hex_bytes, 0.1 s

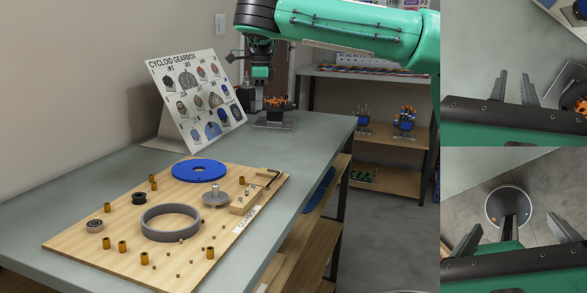R 499 25 1220, -1 100 -1, 62 1 78, 110. L 120 279 1179, 0 100 0, 10 0 100, 23. Base. Camera 403, 0 33 94, 100 0 0

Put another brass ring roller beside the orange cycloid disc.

8008008008008008000008286DA81C7F98037C6CAA800800800
